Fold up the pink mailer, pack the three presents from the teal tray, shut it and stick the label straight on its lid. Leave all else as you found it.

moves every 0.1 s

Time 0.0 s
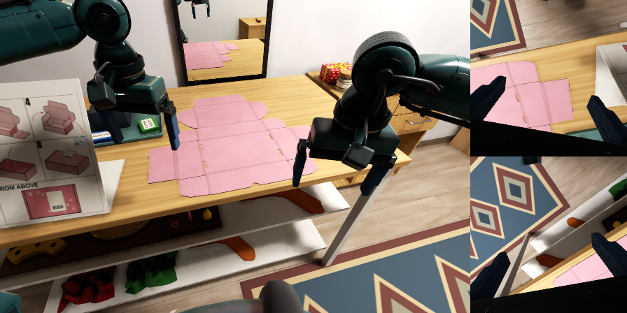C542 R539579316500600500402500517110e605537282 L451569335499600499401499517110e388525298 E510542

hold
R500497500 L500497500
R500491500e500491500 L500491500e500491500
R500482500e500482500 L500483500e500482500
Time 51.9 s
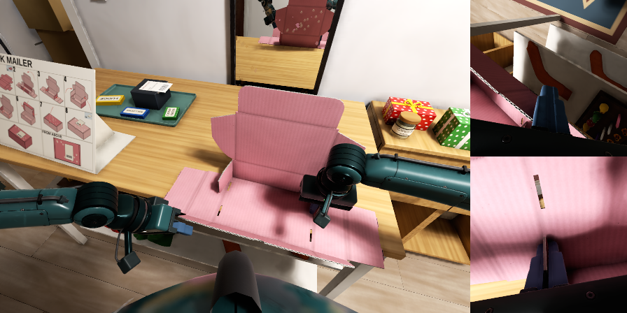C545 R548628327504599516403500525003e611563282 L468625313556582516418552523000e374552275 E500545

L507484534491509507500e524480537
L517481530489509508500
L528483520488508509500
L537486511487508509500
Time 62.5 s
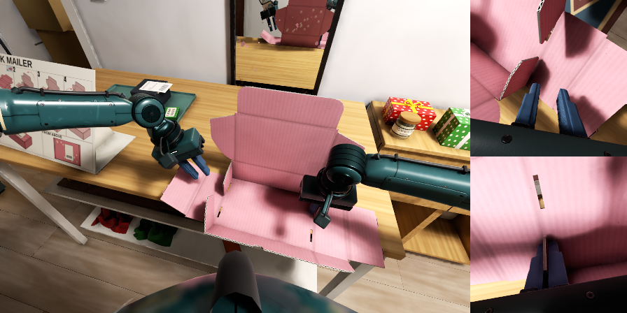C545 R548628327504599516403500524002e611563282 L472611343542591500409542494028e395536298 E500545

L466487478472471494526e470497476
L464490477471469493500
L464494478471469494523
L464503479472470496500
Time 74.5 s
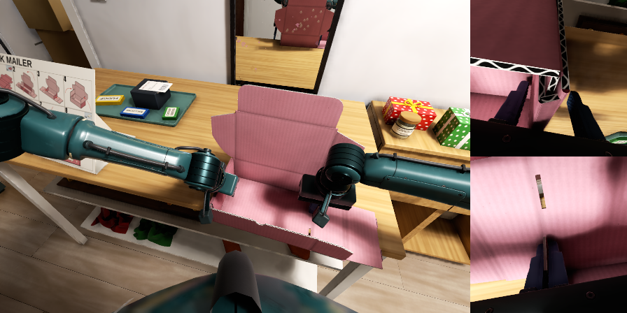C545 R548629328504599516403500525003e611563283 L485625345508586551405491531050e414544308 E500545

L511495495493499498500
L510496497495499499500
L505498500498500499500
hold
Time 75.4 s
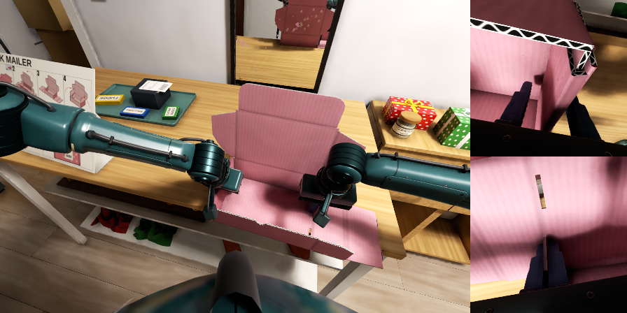C545 R548628328503599517403499525003e611562282 L488623344510589544405495531041e416542309 E500545

L502503501499500499500
L501503501499500499482
L502503501499500498500
R503513497498499499512 L502503502499500498490
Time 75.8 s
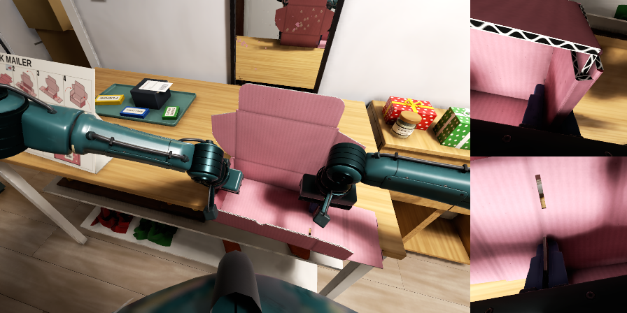C545 R548628328504599517403499525003e611562282 L489624344512589543405498531014e415543309 E500545

R501506496498501500500 L501503502499500499500
R499496496499504500520 L502503501499501499500
R500481495500505499500
R498466497500504500507 L500502500499500500496
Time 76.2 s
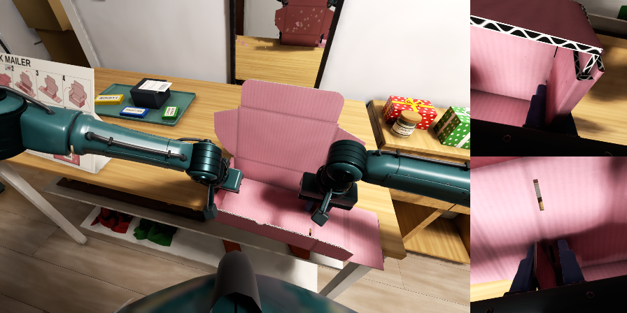C545 R547624326504599515404500529026e611561282 L489624344514589543405500531009e414543308 E500545

R499457495
R500456493
R499472495500500499500
hold
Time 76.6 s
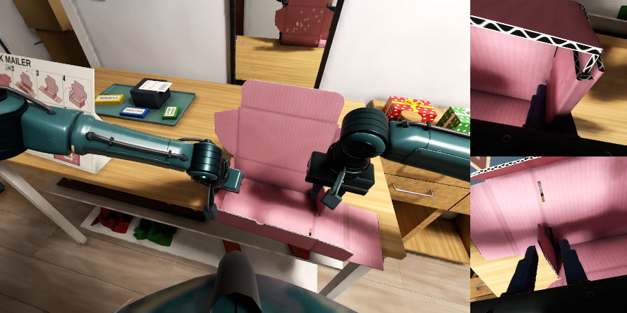C545 R547607324505599515405500531030e612556283 L489624344513590542405499531009e415544308 E500545

hold
hold
R500501500
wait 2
R501500500
hold
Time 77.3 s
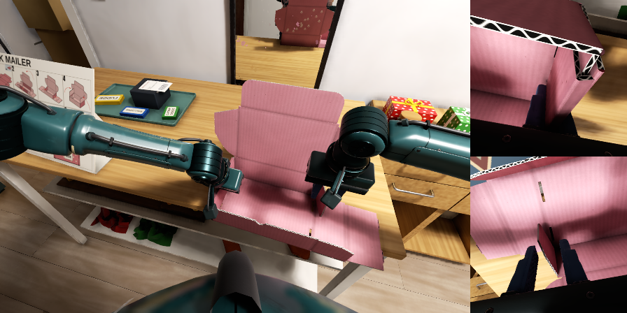C545 R547607323505599515405500531030e612556283 L489624344513589543405499531009e415544308 E500545

hold
hold
R509504501503500510487
R518507502506500520477
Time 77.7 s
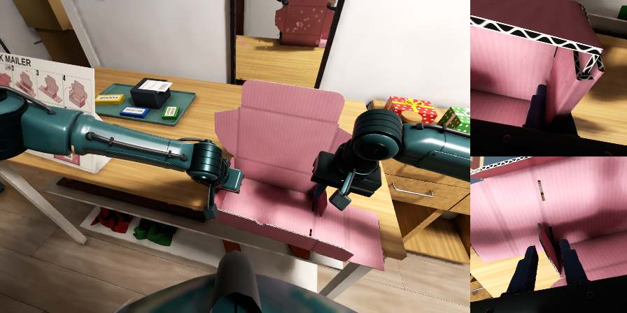C545 R550609324495598518406489531030e615555279 L489624344514590542405500531009e415543308 E500545

R523509503507500523500
R520511504506500520470
R515520505504501512500
R506527505503501504500e502502493
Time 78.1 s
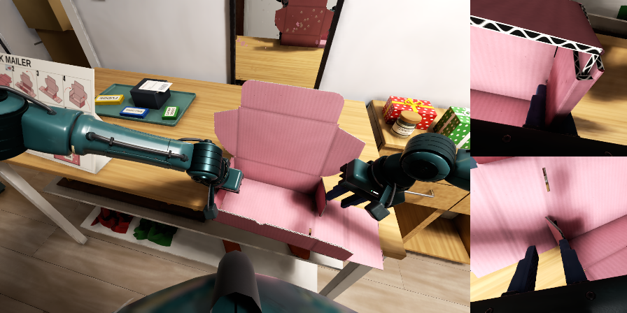C545 R556614326471592526411464529025e626553260 L489625344513590543405499530009e415544308 E500545

R489522502504502497500
R475517502504504491500
R462507510507504490500 L501502500499501499500
R462500518508504490500
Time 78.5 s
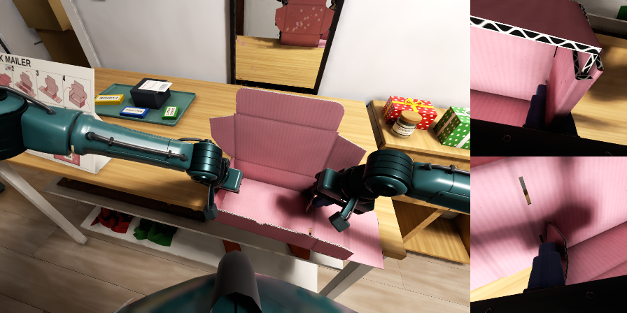C545 R545619328483592535409471530000e620559269 L489624344513590542405500531009e415543308 E500545

R471500526507503492500
R480502530505502494500
R489503525503501497500
R495502519
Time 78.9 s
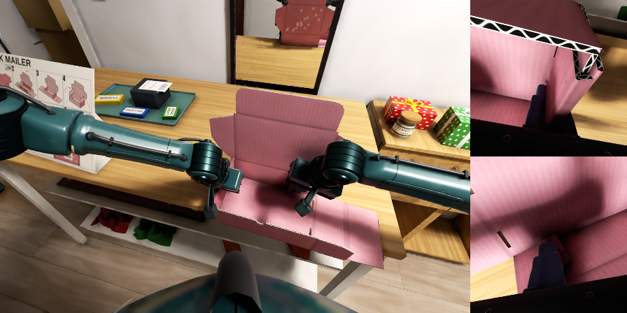C545 R537620339490591541408476531000e609565282 L489625344513590542405500531009e415544308 E500545

R499501510
hold
L501502498
R502499499
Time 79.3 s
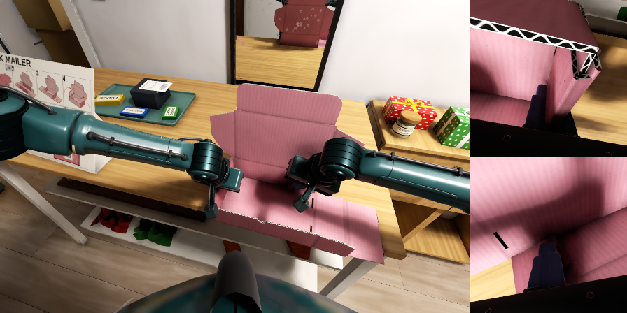C545 R537620341490590542408476531000e608566283 L489625344513590542405500530009e415544308 E500545

R505498484499500501500e509494492
R510498469498499502500e518490482
R519498467496498505500e525487471
R526499472493497508500
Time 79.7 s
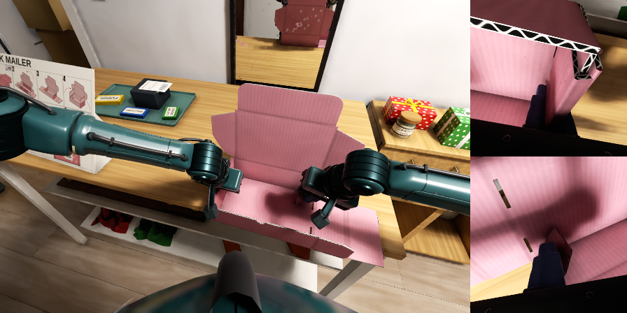C545 R543620329485592537409472530000e616562275 L489625344513590542405500530009e415544308 E500545

R532498481492497509500
R533495488492497509500
R526483484493497511500
R514473473495496513500
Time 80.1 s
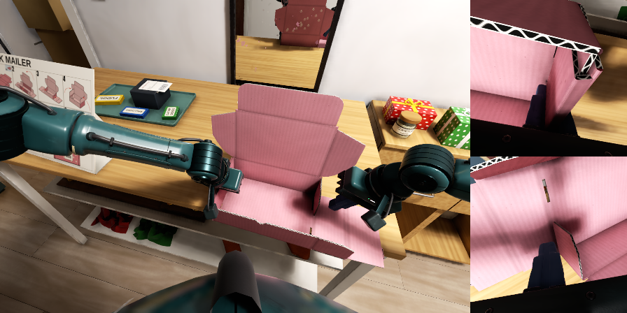C545 R555614321468591526413461529000e626553259 L489625344513590542405500531009e415544308 E500545

R501471460497495516500
R492476451497495518500
R487486446498496519500
R485498446500496518500
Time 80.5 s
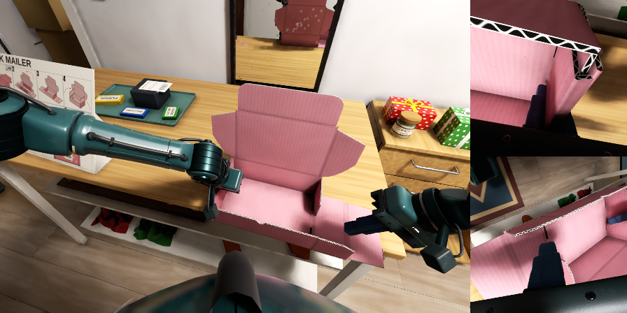C545 R552606300444580521424440525000e631540238 L489625344513590542405500531009e415544308 E500545

R487514458502498515500
R491527474503501510500
R496534492503502504500
R500533507501501499500
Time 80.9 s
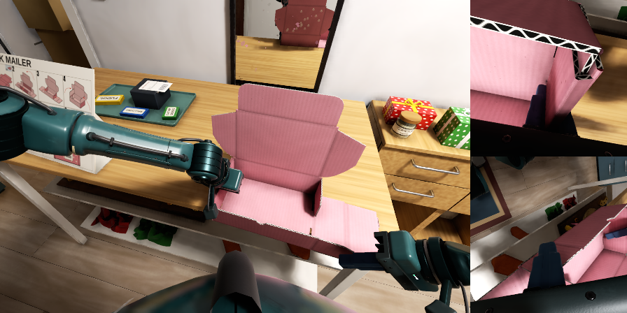C545 R549617291435572525432430523000e631537232 L489625344513590542405500531009e415544308 E500545

R507521525497499494500
R512508539493497490500
R503501545491497488500
R487499542491497488500e488530552
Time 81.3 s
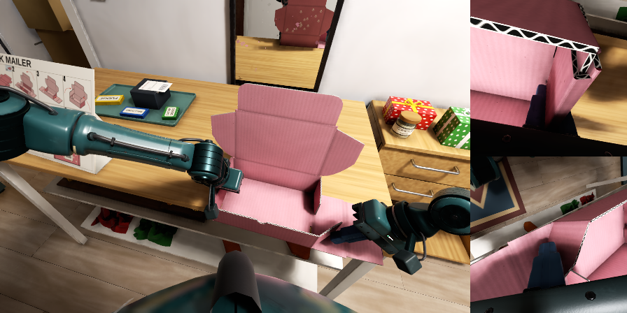C545 R550621307445582515422444527000e630548246 L488625344512590543404499530009e415544308 E500545

R472499533492497487500e481527560
R463500521492498488500e476523558
R458501506494499492500e475520547
R459501493497499496500e479514533
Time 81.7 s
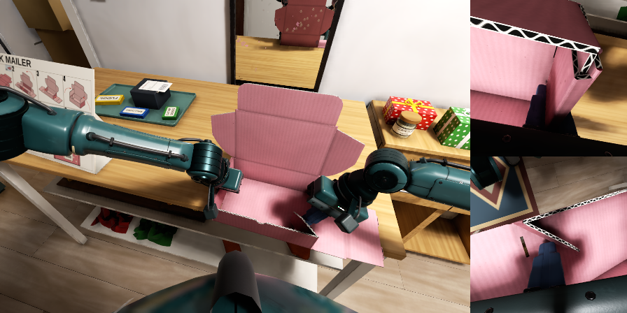C545 R534621314458591504414459529000e620558269 L489625344513590542405500531009e415544308 E500545

R470500486
R482499488
R492500492
hold
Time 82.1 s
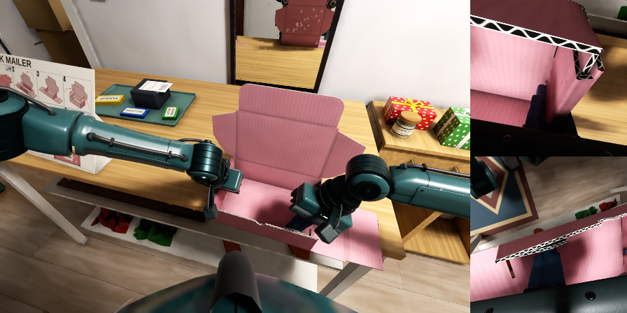C545 R527621310458591504413459529000e616561275 L489625344513590542405500531009e415544308 E500545

R500501499
R502501501
R514500510
R528499517
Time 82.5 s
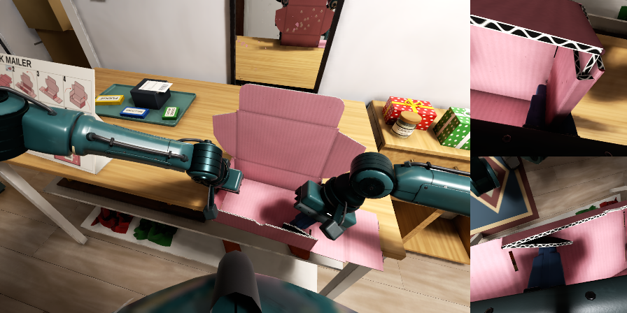C545 R531621313458591503413459529000e618561273 L489625344514590542405500531009e415544308 E500545

R537499513503501501500
R539498503505502502500
R539498491505503502500
R537498481506503503514
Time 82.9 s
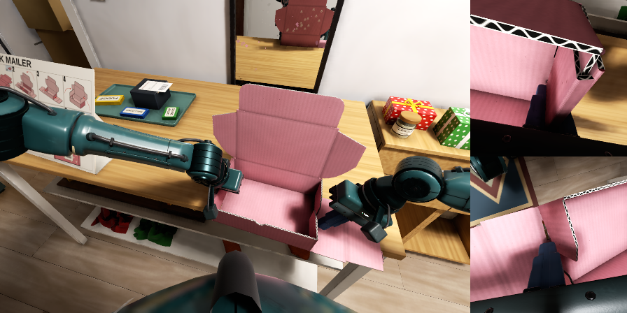C545 R548620312456589511416455529000e626554260 L489625344513590542405500531009e415544308 E500545

R540495474512506506500
R543491471517508508526
R537494477515507508500
R529500485511506508500e498472461
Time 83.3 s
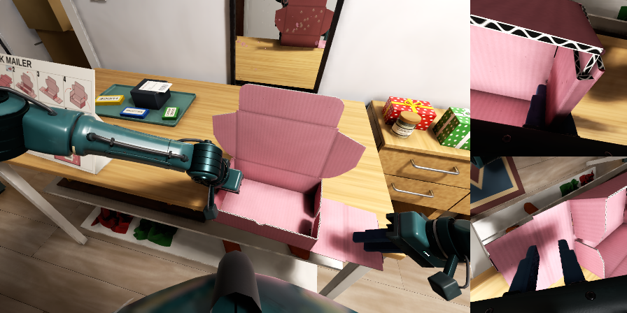C545 R565618301449579534425440526027e631537232 L489625344513590542405500531009e415544308 E500545

R526504489508505507500e497485469
R527505489508505506513e495496470
R527508489508504507500
R527511490507503508500
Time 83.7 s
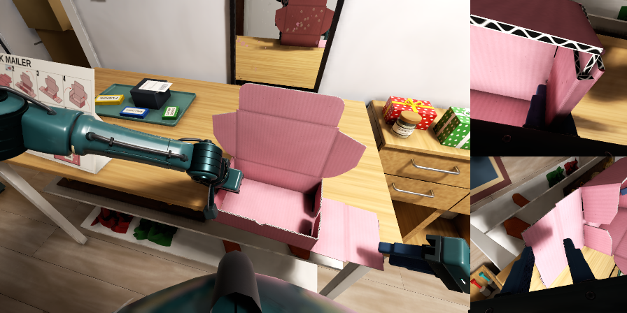C545 R577620296444568547433429523040e629534218 L489625344514590542405500531009e415544308 E500545

R526512491506502509500
R524512491506502508500
R515507494504502505500
R505503497502501502500
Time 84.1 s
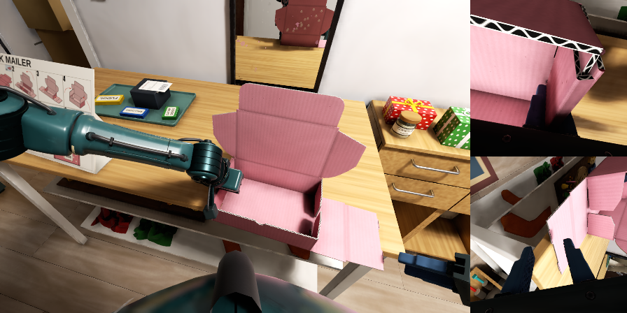C545 R585624293439558553442421520040e626542208 L489625344513590542405500531009e414544308 E500545

hold
hold
R506518496494498491510
R509535493489496483512
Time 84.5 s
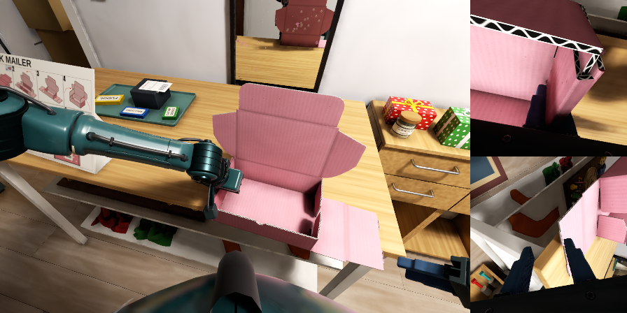C545 R587630291444567549434428523046e627541210 L489625344513590542405500531009e415544308 E500545

R497534498491497487500
R483524505496499494500
R476506508
R475488508
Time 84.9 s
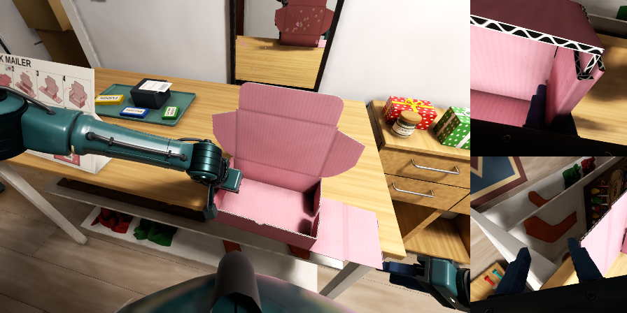C545 R581637293450575544428436526049e630540224 L488625344513590543405499531009e414544308 E500545

R476474507500499500500
R475466509
R475466511
R476468511499499500500
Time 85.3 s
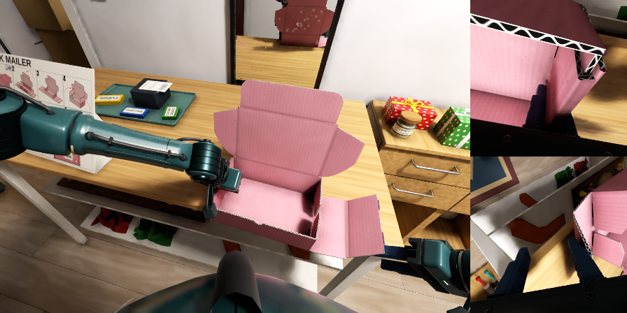C545 R571623297449574543428436525052e630533226 L488625344513590542405500531009e414544308 E500545

R475470514498499501500
R472472517498499501500
R471476521499499502500
R471480524499499502500
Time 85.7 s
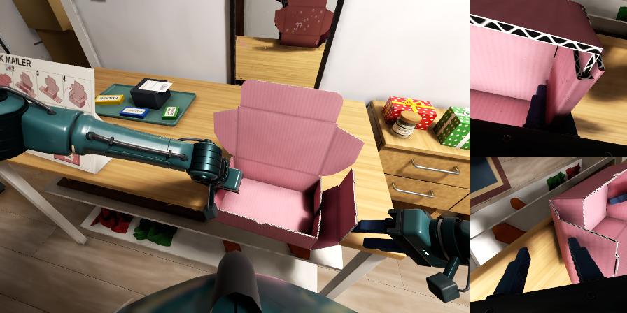C545 R559611304446574541429435525052e631534230 L488625344513590542405499530009e415544308 E500545

R472485526499498502500
R474490524498498502500
R485495515
R495498505500500501500
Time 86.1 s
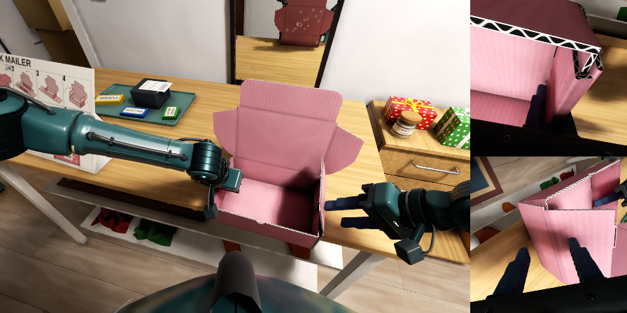C545 R550607312444574538429434524052e631543241 L488625344513590542405500530009e415544308 E500545

hold
hold
hold
R491503508501497508500
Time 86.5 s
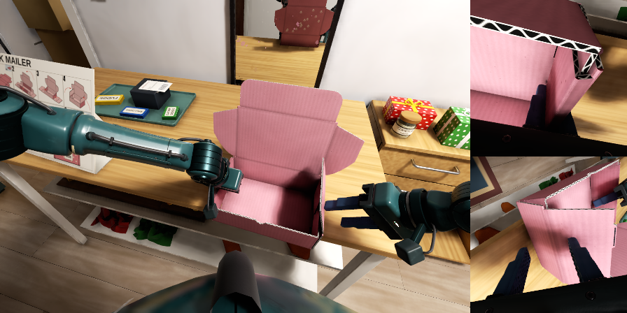C545 R549607313442572538431432524052e631543241 L488625344513590542405500530009e415544308 E500545

R481506515502495513500
R480510514499497503500
R482511509495498489500
R485509507493499479500
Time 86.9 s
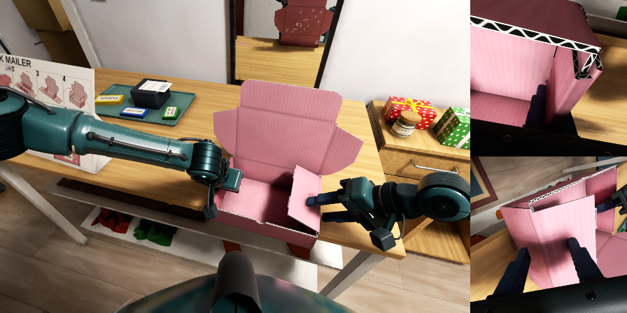C545 R541611317441575531428434522052e629551250 L488625344513590542405499530009e414544308 E500545

R490508505492501472500
R495505504491502468500
R497504504491501468500
R498506504491501469500e463510558
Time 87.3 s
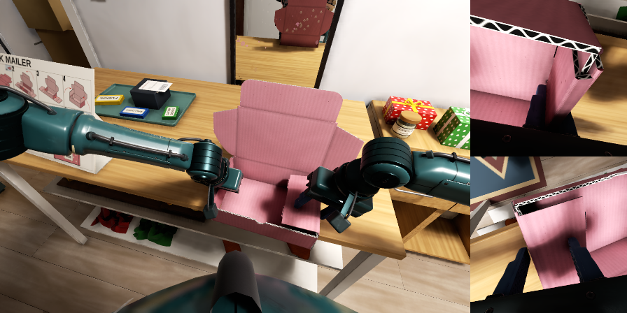C545 R539613318481596519407476529052e619559272 L488625344513590542405499530009e415544308 E500545

R499508504492501471500e459505553
R499508503495501481500
R500506503498500492500
R500504502500500498500
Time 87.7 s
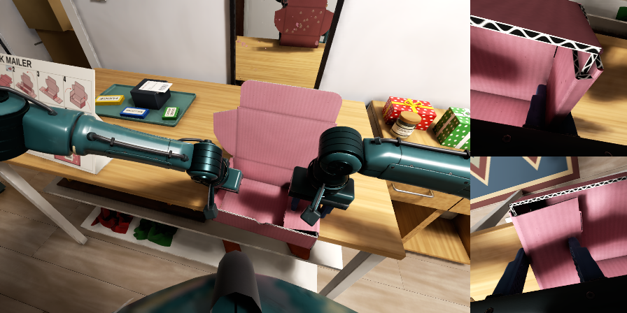C545 R538615319504599512404500530053e607560287 L488625344513590542405499530009e415544308 E500545

hold
R501505503501500499500
R506513508503500493500
R513523514506500486500
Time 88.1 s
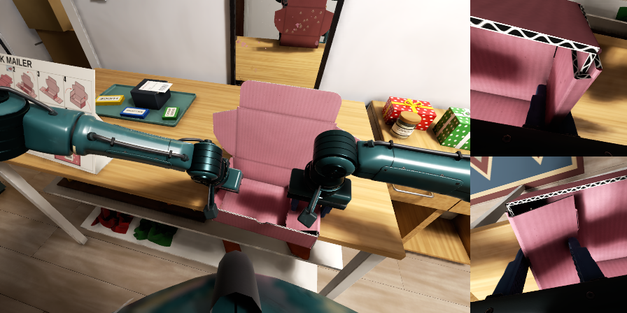C545 R540618321510598515405506529052e606561288 L488625344512590542405499530009e415544308 E500545

R517527517504500484500
R518520516501500486500
R517511509500500492500
R514503501
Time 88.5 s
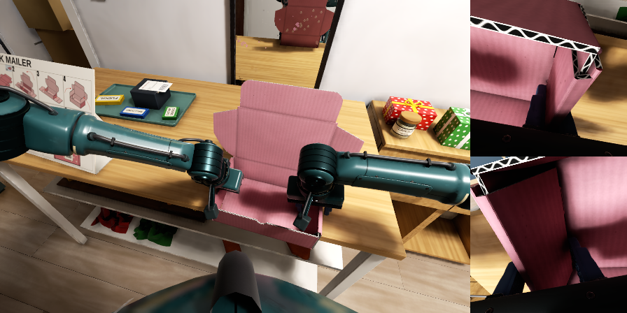C545 R547625325526595517406520529052e602563290 L489625344513590542405499530009e415544308 E500545

R513499497501500499500 L500502499
R512498497 L497502500
R511499497502500500500 L496502501
R511500497 L494502501
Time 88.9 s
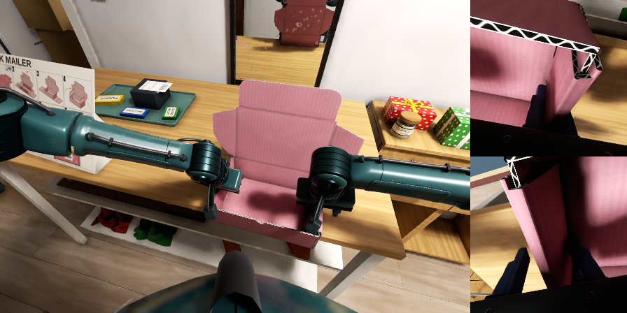C545 R551624324525595519406519529054e606562287 L489625344514590542405501531009e414544308 E500545

R512500497501500499500 L493502502
R512500497502500499500 L493502502
L493502502
R509501498
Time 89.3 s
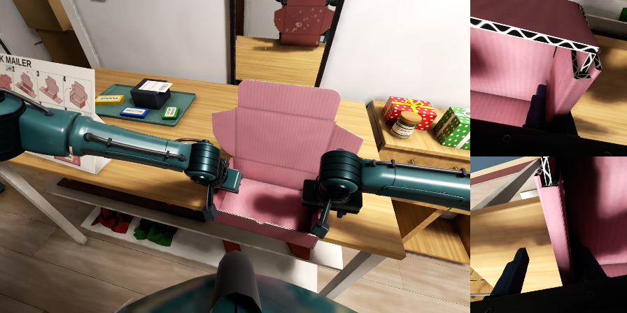C545 R553624324523595522406516528056e609562284 L488625344515590542405501531009e414544308 E500545

hold
hold
R505505503509499496506
R503508507519497495500
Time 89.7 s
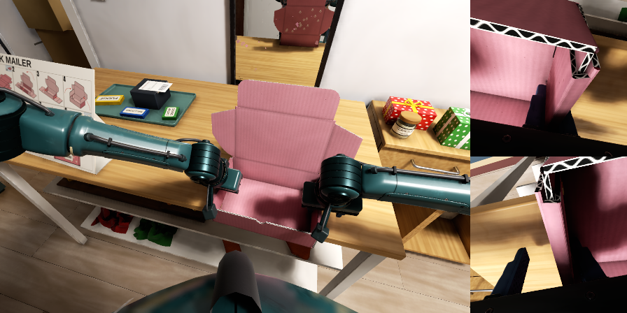C545 R552624325523592532405514528055e610562283 L488625344513590542405500530009e414544308 E500545

R502510505519497497500e503506494
R502510503514498499500
R503511501508500499500
R502512499504500498510
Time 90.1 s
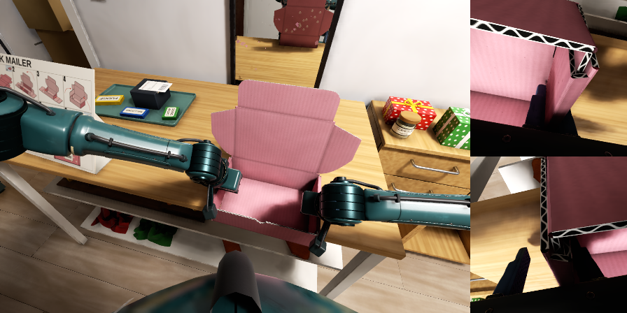C545 R552626327522585547404508528056e611564281 L488625344512589543404499530009e414544308 E500545

R500506499
R497498500501499498485
R491495502498500502500
R487494504496500505500
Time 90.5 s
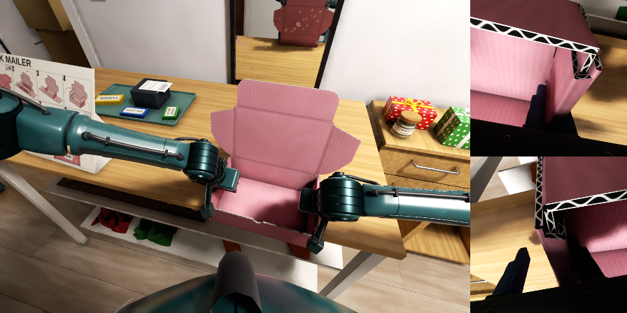C545 R549624326520588544404507528048e610564282 L487625344513590542405500531009e413543308 E500545

R489495503497500504500
hold
hold
hold
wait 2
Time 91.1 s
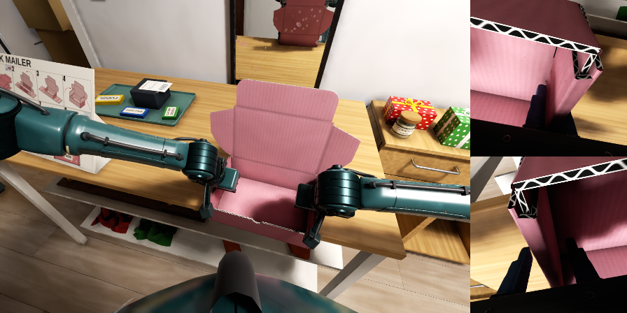C545 R547623327518589542404505528046e609563283 L487625344514590542405500531009e413544307 E500545

R497480495497501501500
R494459489493502502500
R501453484491502502500e505476503
R513458481490501501505 L502502501
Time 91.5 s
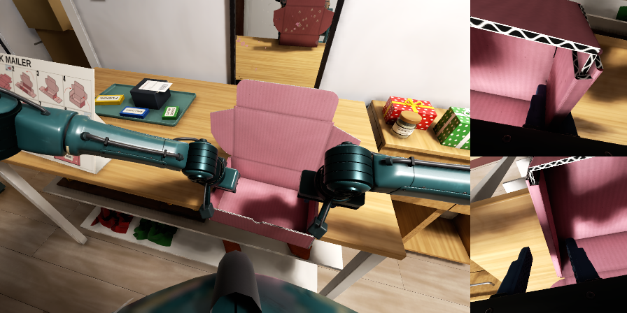C545 R546609322516592535405506530046e610557285 L487625344514590542405500531009e413544307 E500545

R531467482491499500500 L513502502
R548476484492497499506 L526502504499499500500
R557484483494494499500 L534502505e531505508
R558489481496490501505 L537502505499499499500e533502507
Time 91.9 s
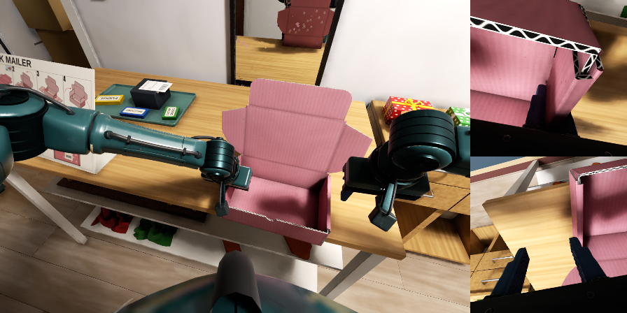C545 R565598315515596525403509524055e623548267 L496625346512590542404499529009e422545310 E500545

R557491481497488502500 L537502505499499499500
R557491481498488502505 L537502505
R557492481498487502500 L537502505499499499500
R557492481498487502505 L535502505
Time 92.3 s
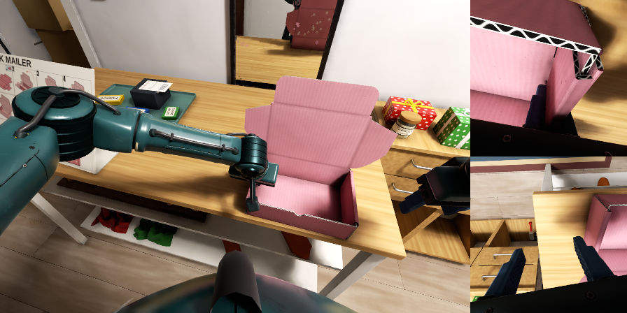C545 R590594306507597524400506505065e631538233 L512625349512590543404500527009e437547312 E500545

R557492480498487502500e492487444 L530502504
R558491480498487502505e490493452 L524501503499499500510
R558491481498487502500 L514500502499499500508
R554492482498488502500 L506497501499500500513
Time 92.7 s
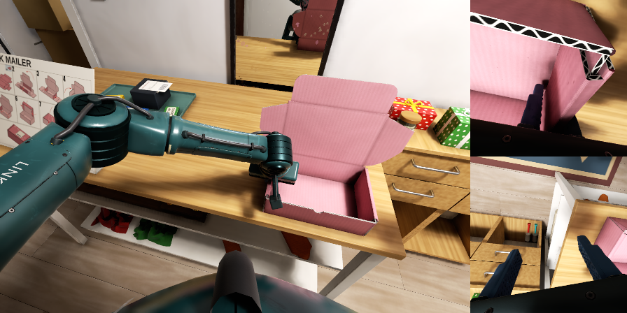C545 R616590297498598521401501486075e627533211 L521625350511590542403499526017e447549311 E500545

R532495488499492501500 L500486496497499502500
L497474491495499505509e502480501
Re500502500 L494462485492499508500e503473500
Re500504501 L489454481490499510503e500470501
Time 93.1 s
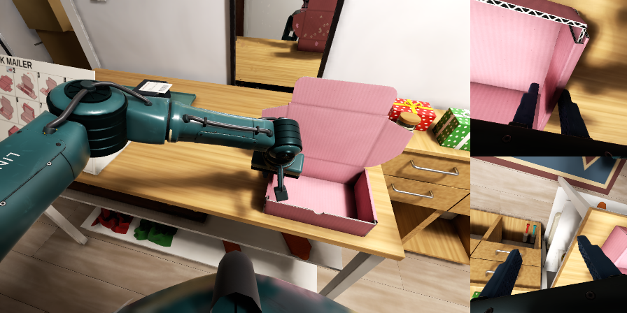C545 R624589294496598521402500479075e626533208 L520615347504593535403494524027e448542311 E500545

L479456479492499507500e486472501
L467462479495498503500e468476501
Re500502500 L451478476495496500500e449482499
L440492473493494499500
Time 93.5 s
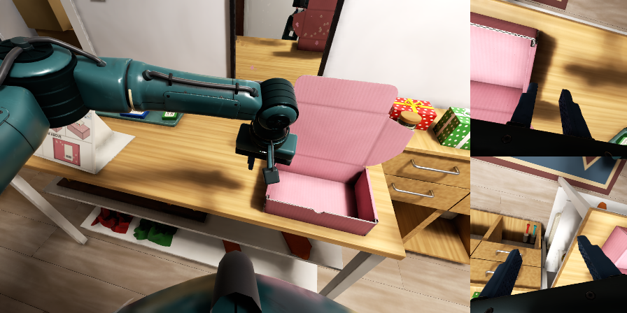C545 R624588294496598520402500479075e626533208 L506599337497596526403491522030e435531311 E500545

L434498471492493499500
L432499470492493499503
L433500470493493499500e433498475
R501500500 L433500470492493499500e436498468
